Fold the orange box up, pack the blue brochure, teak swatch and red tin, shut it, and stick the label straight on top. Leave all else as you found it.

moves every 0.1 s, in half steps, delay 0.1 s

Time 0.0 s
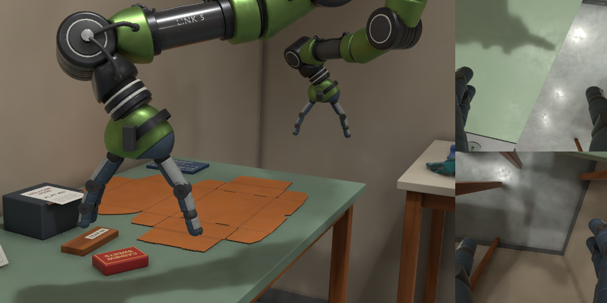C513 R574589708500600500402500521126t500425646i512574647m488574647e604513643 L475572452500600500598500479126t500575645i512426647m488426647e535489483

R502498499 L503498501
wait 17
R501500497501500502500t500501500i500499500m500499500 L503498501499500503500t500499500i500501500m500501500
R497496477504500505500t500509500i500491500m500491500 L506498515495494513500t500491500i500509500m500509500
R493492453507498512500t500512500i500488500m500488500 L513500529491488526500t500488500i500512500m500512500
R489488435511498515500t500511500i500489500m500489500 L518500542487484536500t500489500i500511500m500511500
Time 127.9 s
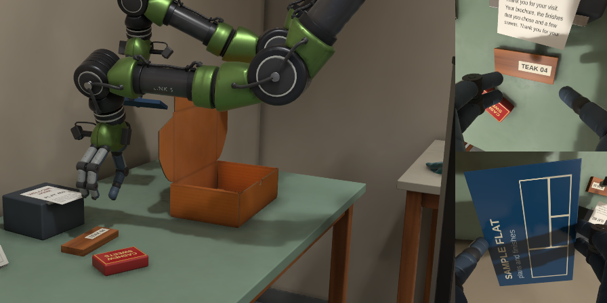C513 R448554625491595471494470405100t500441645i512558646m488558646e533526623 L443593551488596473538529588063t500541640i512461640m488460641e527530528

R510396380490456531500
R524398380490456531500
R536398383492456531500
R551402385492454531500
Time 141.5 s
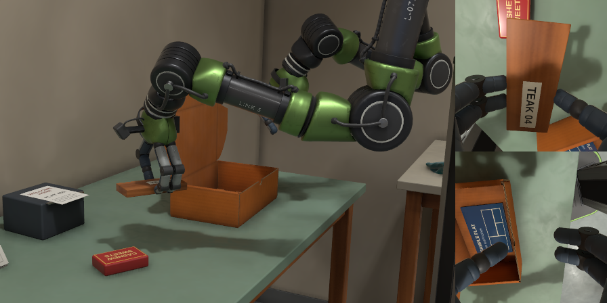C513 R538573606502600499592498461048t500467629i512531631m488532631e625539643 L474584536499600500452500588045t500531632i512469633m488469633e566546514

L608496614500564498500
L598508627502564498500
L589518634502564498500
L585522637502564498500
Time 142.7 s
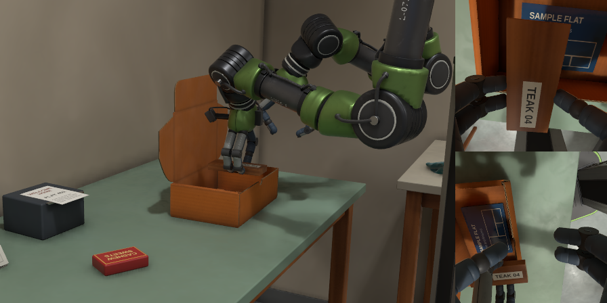C513 R538573606502600499592498461048t500467629i512531631m488532631e624539643 L513589589500600500539501592045t500531632i512469633m488469633e572546519

hold
hold
hold
L475506511
L452516520
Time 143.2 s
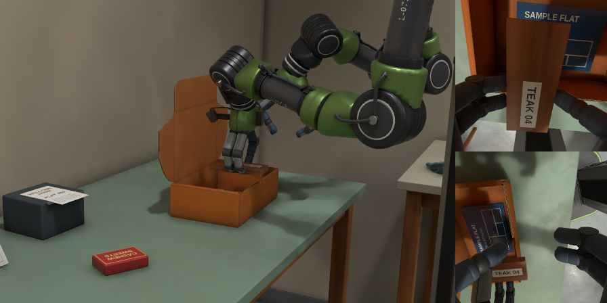C513 R538573606502600499592498461048t500467629i512531631m488532631e624539643 L513589590500600500539500592045t500531632i512469633m488469633e572546519

L445536525
L454554520
L473570511
L488576503
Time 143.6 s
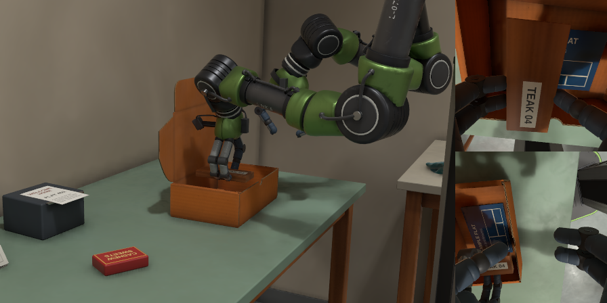C513 R538573606502600499592498461048t500467629i512531631m488532631e624539643 L505596594501600500539500592045t500531632i512469633m488469633e566545524

L498570500
L502560498
L502550498
L502540498
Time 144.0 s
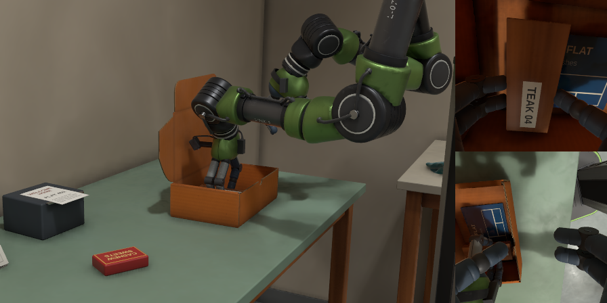C513 R538573606502600499592498461048t500467629i512531631m488532631e624539643 L504607594500600500539500592045t500531632i512469633m488469633e565545525

L502530500
L502520500
L502512500
hold
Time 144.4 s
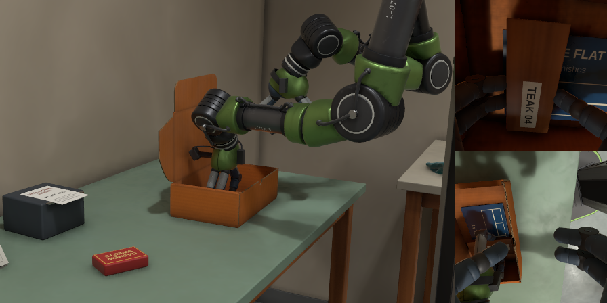C513 R538573606502600499592498461048t500467629i512531631m488532631e624539643 L504612594500600500539500592045t500531632i512469633m488469633e564545525

hold
hold
L502498500
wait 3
Lt500495498m500505498
L502500498t500498499i500502499m500502499
Lt500500501i500500501m500500501
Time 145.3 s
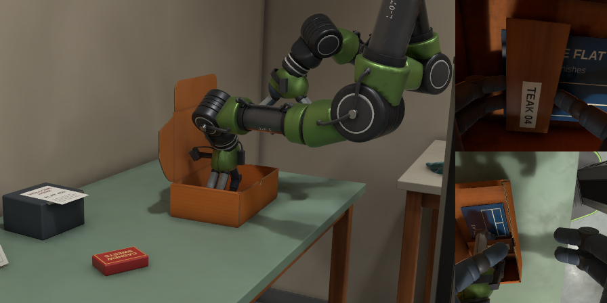C513 R538573606502600499592498461048t500467629i512531631m488532631e624539643 L504612594500600500539500592045t500531632i512469633m488469633e564545525

Lt500501503i500498503m500498503
Lt500503505i500497505m500497505
Lt500504507i500496507m500498506
Lt500509510i500497507m500496508
L502506498t500511509i500491509m500494508
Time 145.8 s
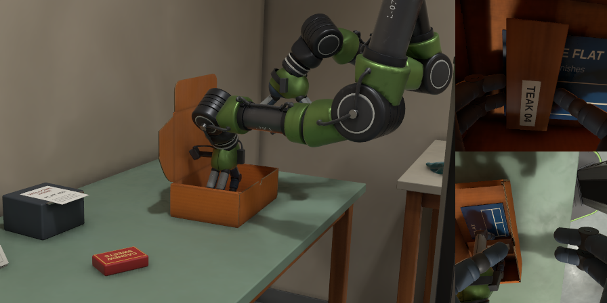C513 R538573606502600499592498461048t500467629i512531631m488532631e624539643 L504611594500600501539500592049t500532635i512466637m488467637e564545525

R500500500 Lt500514508i500489508m500489508
Lt500516505i500494503m500490504
L502516500t500518504i500500499m500497500
L504496500t500519503m500501498
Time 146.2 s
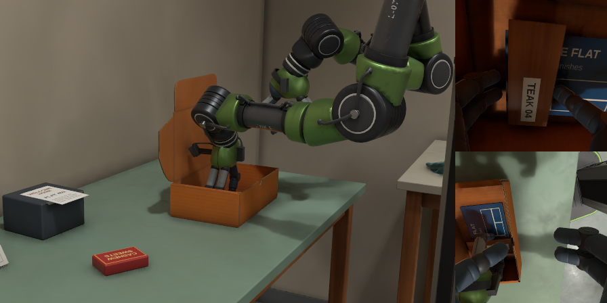C513 R538573605502600499592498461048t500467629i512531631m488532631e624539643 L504610594500600502539498592060t500534643i512456646m488457646e564545525

L506470499t500519501
L512432497t500516500
L515392494t500501498
L529384476498498500500t500492498
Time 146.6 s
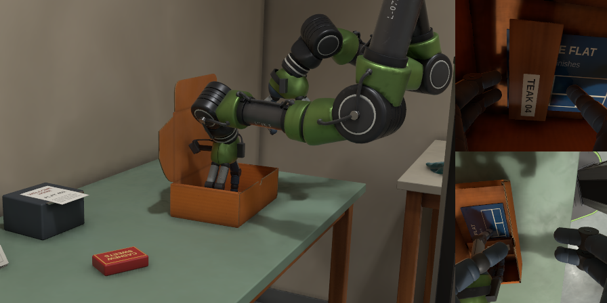C513 R538573606502600499592498461048t500467629i512531631m488532631e624539643 L504606594500600501539499592077t500553645i512459644m488458644e565545524

L539394455498492500500t500489498
L515420426498480500500
L474440400500466500500
L435456383500456498500
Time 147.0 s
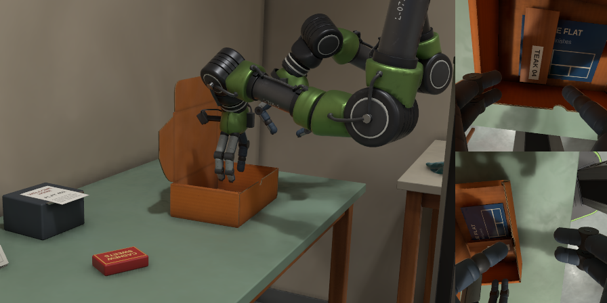C513 R538573606502600499592498461048t500467629i512531631m488532631e625539643 L508589588500600500536500593069t500544643i512459644m488458644e570546520

L418464373500452498500
L412472370498450500500
L409480368498448500500
L409492368498448500500
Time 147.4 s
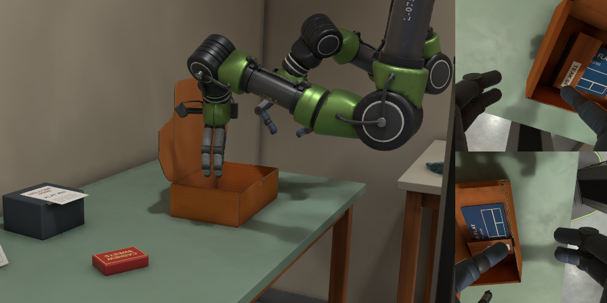C513 R538573606502600499592498461048t500467629i512531631m488532631e624539643 L497582569501600501511499599067t500543642i512459644m488458644e571546517

L407504368498448500500
L410520370498450502500
L410532370498450502500
L412542372498448502500
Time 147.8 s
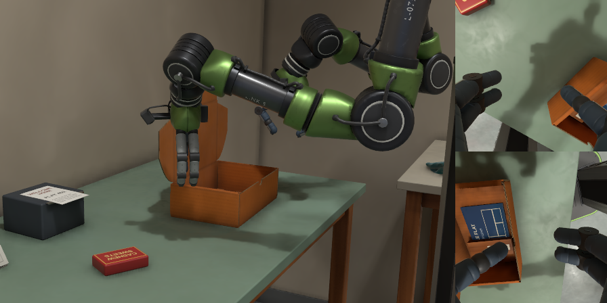C513 R538573606502600499592498461048t500467629i512531631m488532631e624539643 L482582548501600501482499598067t500543642i512459644m488458644e568546516

L412550374498448502500
L417558379498452502500
L422566389498456500500
L441570412498468500500
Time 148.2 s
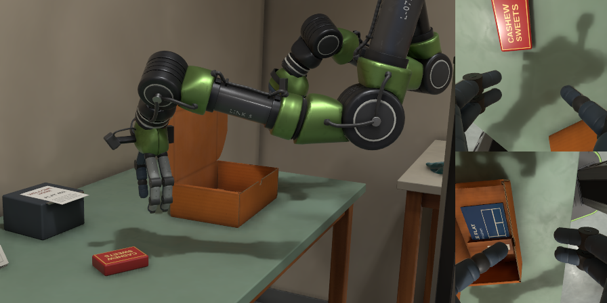C513 R538573606502600499592498461048t500467629i512531631m488532631e625539643 L468590528500600501455500590067t500543642i512459644m488458644e561545513

L461572442
L480556470498492502500
hold
hold
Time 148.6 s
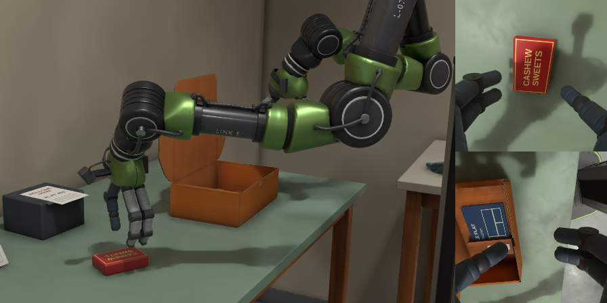C513 R538573606502600499592498461048t500467629i512531631m488532631e625539643 L460601516501600500443500582067t500543642i512459644m488458644e555544511

hold
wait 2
L502500500
hold
R502500502 L502500500
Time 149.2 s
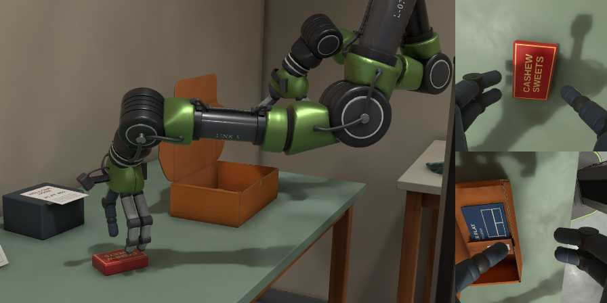C513 R538573606502600499592498461048t500467629i512531631m488532631e625539643 L459603516500600500443500582067t500543642i512459644m488458644e555544511

hold
L500500502
hold
hold
hold
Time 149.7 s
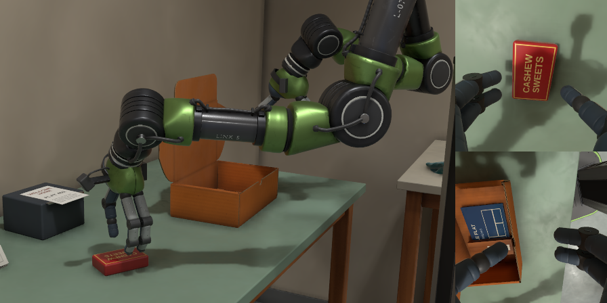C513 R538573606502600499592498461048t500467629i512531631m488532631e625539643 L459603516500600500443500582067t500543642i512459644m488458644e555544511

L498520496
L493540493
L495554493
L497552494
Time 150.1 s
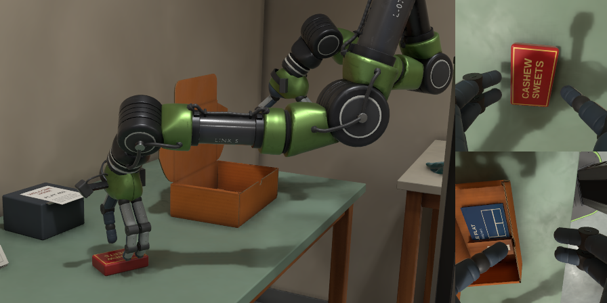C513 R538573606502600499592498461048t500467629i512531631m488532631e625539643 L459607516500600500443500582067t500543642i512459644m488458644e554543511

L500536498
hold
L502506500
hold
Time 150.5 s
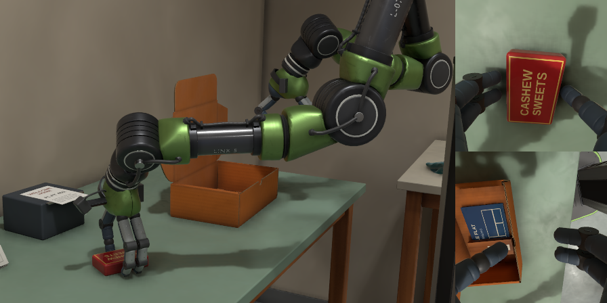C513 R538573606502600499592498461048t500467629i512531631m488532631e625539643 L458612515500600500443500582067t500543642i512459644m488458644e553543510

hold
R500500500 L502506500t500496494i500504494m500504494
L502510500t500488487i500512487m500512487
Lt500488488m500512488
L500504500t500491493i500510492m500510492
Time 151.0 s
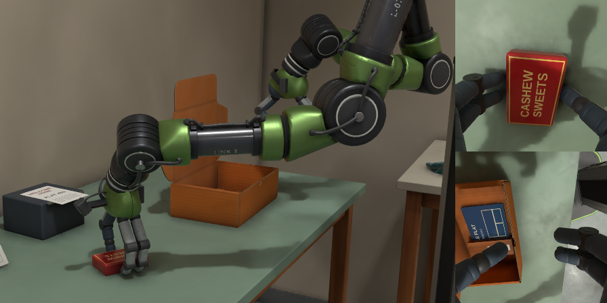C513 R538573606502600499592498461048t500467629i512531631m488532631e625539643 L458613515500600500443500582058t500539638i512464639m488463639e553543510

Lt500500503i500498504m500498504
Lt500495504i500500505m500500505
Lt500491502i500503504m500503504
Li500506500m500506500
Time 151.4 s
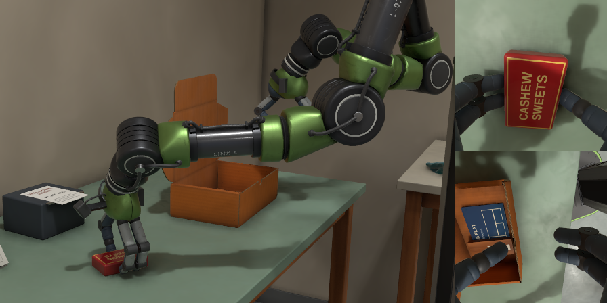C513 R538573606502600499592498461048t500467629i512531631m488532631e625539643 L458614515500600500443500582054t500536635i512465636m488465636e553543510

Lt500492497i500508497m500508497
hold
hold
Li500507498
L502492500m500506499
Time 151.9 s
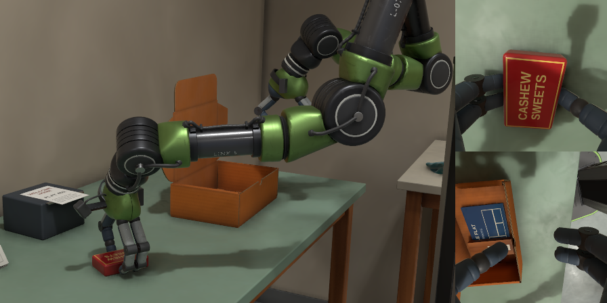C513 R538573606502600499592498461048t500467629i512531631m488532631e625539643 L458614515500600500443500582051t500535635i512466636m488466636e553543510

L502480500
L502460500
L502438500
L502436500
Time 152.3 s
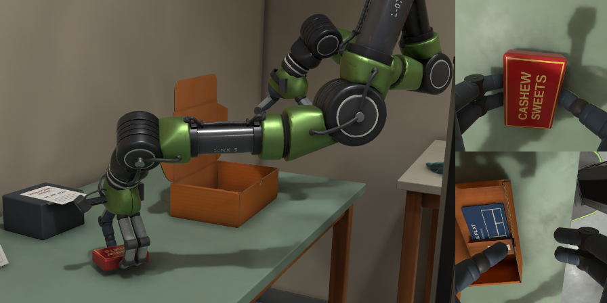C513 R538573606502600499592498461048t500467629i512531631m488532631e625539643 L458611515500600500443500582051t500535635i512466636m488466636e553543510

L502452500
hold
hold
hold
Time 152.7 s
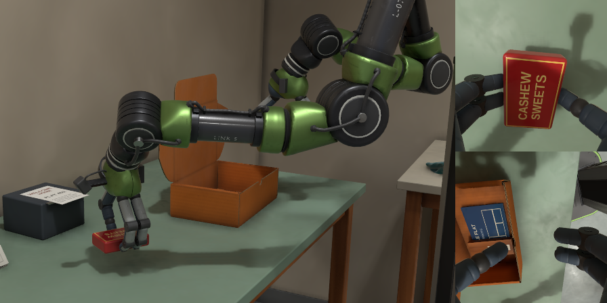C513 R538573606502600499592498461048t500467629i512531631m488532631e625539643 L458604515500600500443500582051t500535635i512466636m488466636e554543511

hold
hold
B499500499
B493501491
B481504475
